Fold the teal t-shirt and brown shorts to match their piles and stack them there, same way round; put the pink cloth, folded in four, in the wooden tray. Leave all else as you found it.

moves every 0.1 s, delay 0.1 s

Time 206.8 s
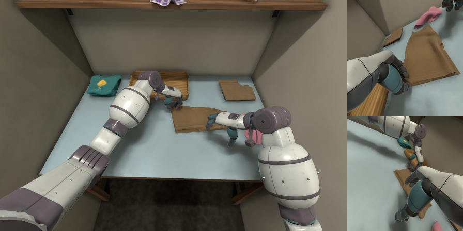C551 R551652345496600504432495573100t521498653i530618654m506618654e596651230 L499672408498600499408498462019t521462653i530422655m506422655e424632303

Li500492500m500492500
Li500495500
hold
L500499500i500500501m500501500
L499495499t500502500i500499500m500499500
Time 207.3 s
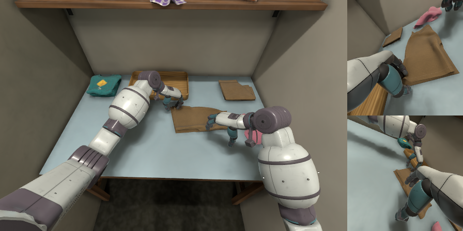C551 R551652345496600504432495573100t521498653i530618654m506618654e596651230 L499672407498600499408498462039t521471653i530412655m506412655e424632302

L497489499t500501500
L494485498t500503500i500498500m500497500
L492482498500499500500t500501500i500499500m500499500
L490482497500498499500t500502500i500498500m500498500
L488481496500497499500
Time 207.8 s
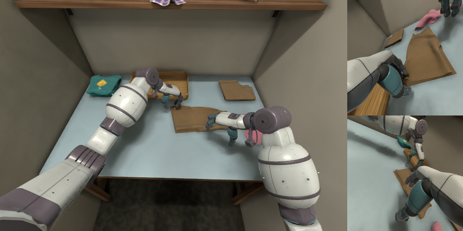C551 R551652345496600504432495573100t521498653i530618654m506618654e596651230 L496665407499600500408499461043t521473653i530411655m506410655e420632302

L485482495501495499500
L482483494501494498500
L480485493501494498500
L479486493501494498500
L479488493500495498500
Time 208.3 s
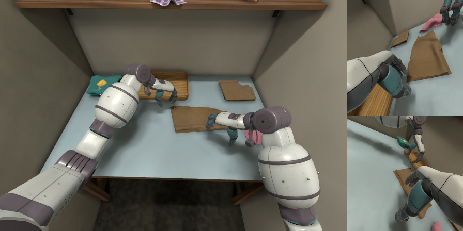C551 R551652345496600504432495573100t521498653i530618654m506618654e596651230 L487656404502600502412502452045t521474653i530409655m506409655e412633297

L481491493500496498500
L483493494500496499500
L487496495500497499500
L492497498
L497500499
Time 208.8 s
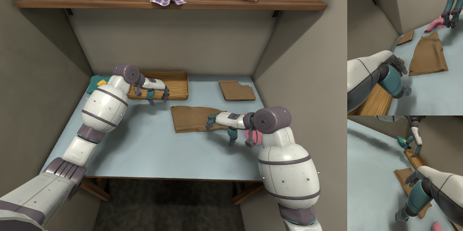C551 R551652345496600504432495573100t521498653i530618654m506618654e596651230 L479652401505600503416505446045t521474653i530409655m506409655e406634292

hold
hold
R499500504500498500500m500501500 L503501501
R498500508500497500500t500499500i500501500 L505501503500500501500
R497501512500496499500 L507502504500501501500
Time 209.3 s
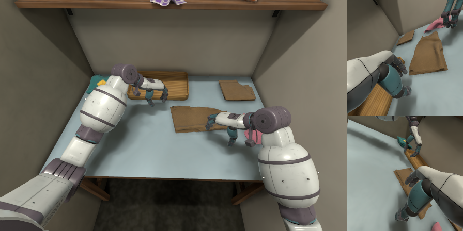C551 R551652346496600504431495572100t521498653i530618654m506618654e596650232 L479652401504600502416505446045t521474653i530409655m506409655e407634293

R496501515499494499500t500499500m500501500 L508503505499501501500
R495502517499493500500t500499500i500501500e499498522 L509504505499501501500
R495502518500493500500t500499500i500501500m500502500e497498522 L510504506499502502500
R495503519500493500500i500501500 L511505505499502502500
R495503520500492500500t500499500i500501500 L512504505499502502500
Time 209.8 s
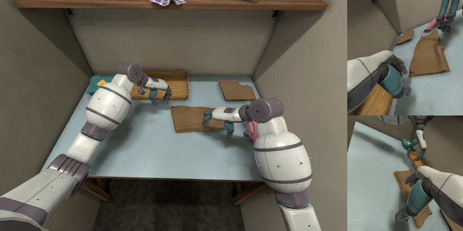C551 R549653354497600502423496564103t521496653i530620654m506620654e596648243 L484654403501600501414502448045t521474653i530409655m506409655e411633297

R494505521500491500500t500499500i500501500m500501500 L512506505499502502500
R494506522500491499500t500498500i500501500m500501500 L513507505499502502500
R494507522500491499500i500501500 L513508504499502502500
R495508522499490500500i500501500m500501500 L513507504499502502500
R495508521499490500500t500499500i500501500m500502500 L512508502499502502500
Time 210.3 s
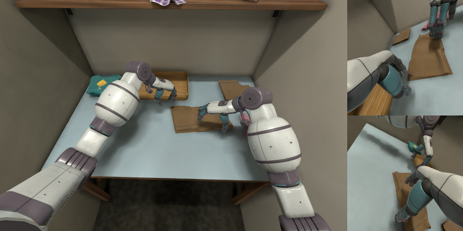C551 R546656365498600501414498552107t521494653i530621654m506621654e596645254 L489657405498600499413498451045t521474653i530409655m506409655e415631300

R494508521500490500500i500501500 L513509501499502502500
R494509521500491499500i500501500e492493523 L513509500499502502500
R495510521500492500500 L514508500
R495511521500493500500 L513509500500501502500
R495514521500493500500 L513511499499502502500
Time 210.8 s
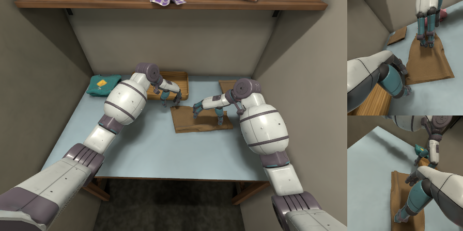C551 R543662377498600500406498535110t521493653i530623654m506623654e593640270 L497662406494600497411493454045t521474653i530409655m506409655e422631304

R495515519501494500500 L511510499499502502500
R496515517501494500500 L508511499
R498515512501494500500 L504511499500501501500
R499514508501495500500 L501510499
R499514503500497500500 L500509500
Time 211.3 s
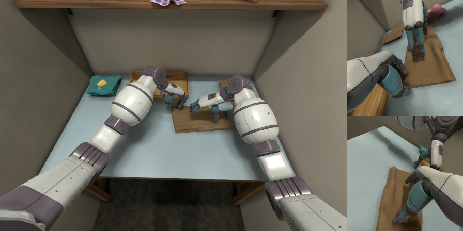C551 R541670386498600500403498523110t521493653i530623654m506623654e590637278 L501668405491599496410490457045t521474653i530409655m506409655e425631304

R499513501 L500509499
R500511500 L500507500
R500510500 L500506500
R500506500 L500504500
hold
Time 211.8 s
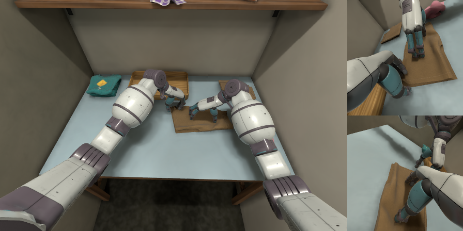C551 R541676387498600500402498521110t521493653i530623654m506623654e589637278 L501672405491600496410490457045t521474653i530409655m506409655e425632304

hold
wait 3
R501500500
hold
hold
hold
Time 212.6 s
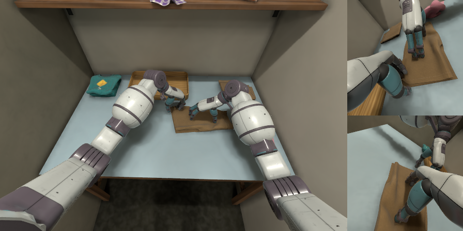C551 R541676386498600500402498522110t521493653i530623654m506623654e590637277 L501672405491600496410490457045t521474653i530409655m506409655e425632304

R500501500
R500502500
R499502500
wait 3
R500502500
R500503500
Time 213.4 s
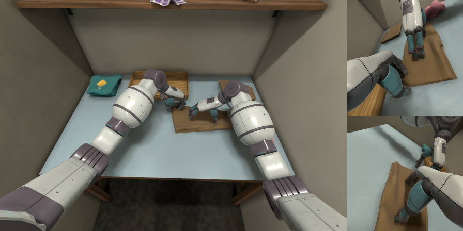C551 R541676387498600500402498522110t521493653i530623654m506623654e589637277 L501672405491600496410490457045t521474653i530409655m506409655e425632304

hold
hold
R500503500t501500500
R500504500
Rm499501500
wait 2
L499501500
Rt501501501 L497503499
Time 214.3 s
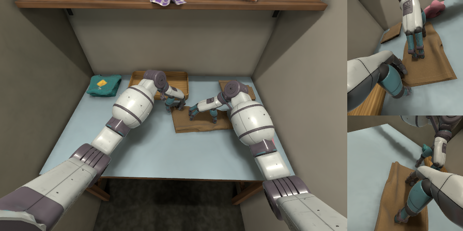C551 R541677387498600500402498521110t521492653i530623654m506623654e589637278 L501673405491600496410490457045t521474653i530409655m506409655e425632304

Rm500501501 L494503499
L492502500
Ri500500501 L491501501
L490501501
Rt500498500i500498500m500501500 L489500502
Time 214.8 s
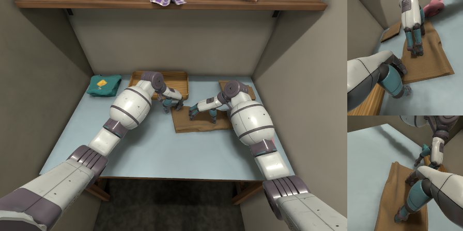C551 R541677387498600500402498521110t521493654i530624655m506623655e589637278 L497674405491600496410490457045t521474653i530409655m506409655e423632303

Rt500503501i500495501m500499500 L488500502
Rt500509502i500492501m500497500 L487500502
Rt500516503i500489502m500495500 L486500502
R501505500t500514502i500491501 L485500503
Rt500511502i500495500 L485500503
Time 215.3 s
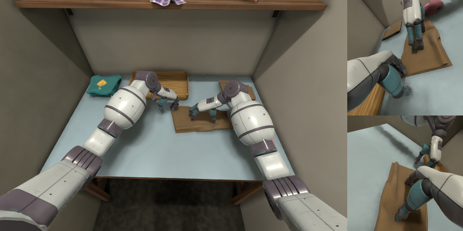C551 R541677387499600500402499522097t521499655i530614656m506619655e589637278 L489673406491600496410490457045t521474653i530409655m506409655e418632302

Rt501506501i500499500 L486499502
Rt501502500i500501499m500499500 L487498501
Rt501500499i500502499m500501500 L488494500
Rt501498499i500503499 L489490499
L490487499
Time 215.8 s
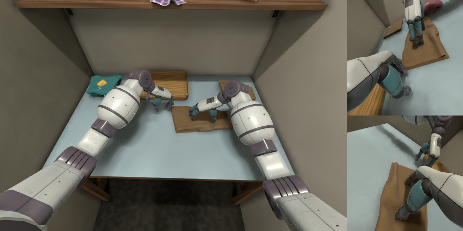C551 R541677387499600500402499522098t521498654i530615655m506619654e589637278 L483671406491600496410490457045t521474653i530409655m506409655e413631301

Rm500499500 L490487498
Rt500499500 L489487498499498500500e494500497
L489489497500497499500
Rt500499499 L490490497501496498500
Rt501498499i500502499m500501500 L490490496501495498500
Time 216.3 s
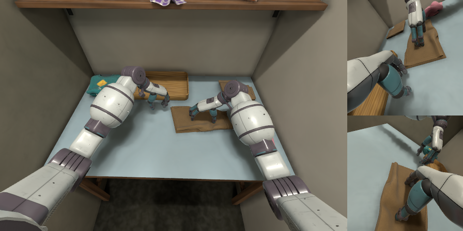C551 R541677387499600500402499522099t521497654i530616655m506618654e589637278 L477664404493600497412492453045t521474653i530409655m506409655e409631298

L490490496501494498500
Rt501500500i500501500m500499500 L490491495501495498500
Ri500499500 L491492495501495498500
L492493495501495498500
L492494495501496498500
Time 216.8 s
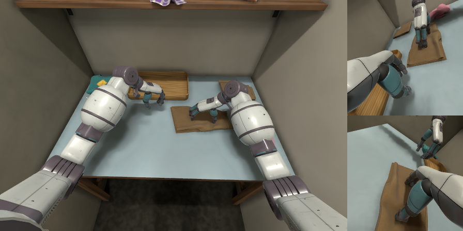C551 R541677387498600500402498522100t521496653i530616655m506618654e589637278 L472659401497600498417496445045t521474653i530409655m506409655e404633293

L493493496501496498500
L494495496501496499500
L495496496501497499500
L495496496500498499500
L496497497500498499500
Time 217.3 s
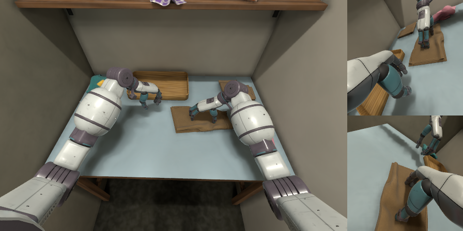C551 R541677387498600500402498522100t521496653i530616655m506618654e589637278 L469656399500600500420500440045t521474653i530409655m506409655e401634289

hold
L500500500
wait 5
L500501501
hold
hold
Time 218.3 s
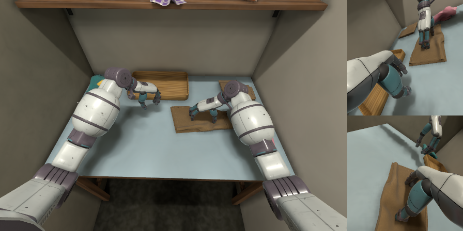C551 R541677387498600500402498521100t521496653i530616655m506618654e589637278 L468656399500600500421500439045t521474653i530409655m506409655e401635288

hold
R501504497500501500500
R501504496500503500500
R502504494500504500500t501501500
R502504493499505500500
R503504493499506500500
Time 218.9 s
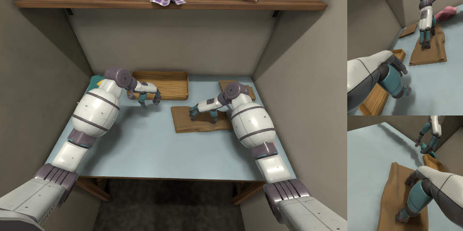C551 R541677385499600500404499527100t519497653i529616654m506619654e590639274 L468656398500600500421500439045t521474653i530409655m506409655e401635288

R503504493500506500500
R503504491500506500500
R503504490499507500500
R503504490499508500500
R503504490500508500500
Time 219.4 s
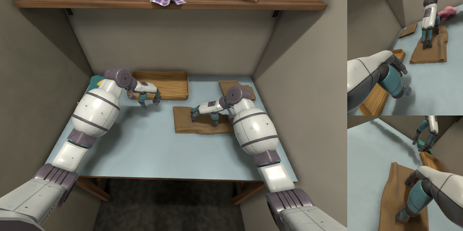C551 R542677381499600500407498538100t519497653i529616654m506619654e591642267 L468656398500600500421500439045t521474653i530409655m506409655e401635288

R504504490500509500500
R504503489500509500500e497509481
R504504489499509500500m500497500
R503504488499510500500
R504504488500511500500
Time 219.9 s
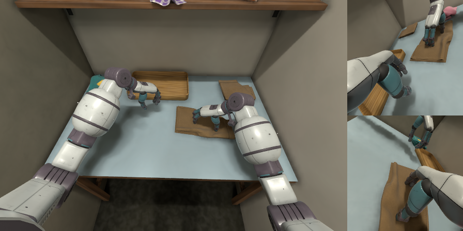C551 R543677376499600501415499552100t519497653i529616654m506619654e590646258 L468656399500600500421500439045t521474653i530409655m506409655e401635288

R504504487500511500500
R504504487500511500500
R504504487500511500500
R504503487500511500500
R503503486500511500500
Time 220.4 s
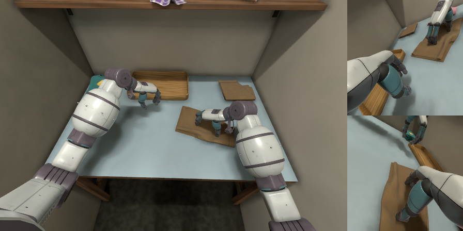C551 R545677369499600501427498568099t519497653i530616654m506618654e589650248 L468656399500600500421500439045t521474653i530409655m506409655e401635288

R503504486500512500500i500499500
R503503487500511500500
R502503491500507501500
Rt502501500
R501504499
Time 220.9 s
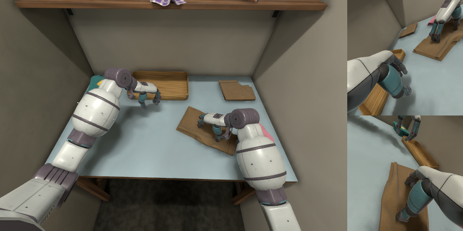C551 R546677365499600502437498578099t519498653i529616654m506618654e587653240 L468656399500600500421500439045t521474653i530409655m506409655e401635288

Ri500499500
R501503498500501500500m500498500
R502503494500505500500i500498500
R503503489500510500500
R504503486500512500500t503501500
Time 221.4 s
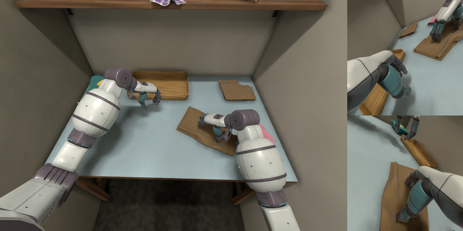C551 R546677363499600501442498582097t519499653i529615654m506617654e585654237 L468656398500600500421500439045t521474653i530409655m506409655e401635288

R504503485500512500500m500498501
R503503486500512500500i500498500e484507477
R503503486500512500500t502501500m500497500
R504504486500512500500m500497500
R504504486500512500500i500498500
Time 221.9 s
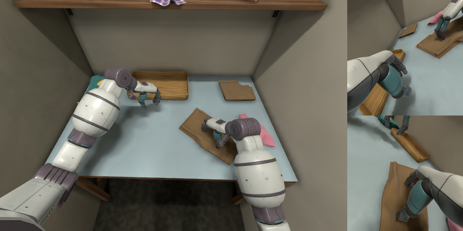C551 R548677356499600501461498592093t519502653i529613654m506616654e578657226 L468656399500600500421500439045t521474653i530409655m506409655e401635288

R504503486500512500500t502501500i500498500m500496500
R504504486500512499500i500498500e495502479
R503503486500512499500i500498500e505499481
R503503486500512500500t502501500i500497500m500496500e500500481
R503503486500511500500e491502481
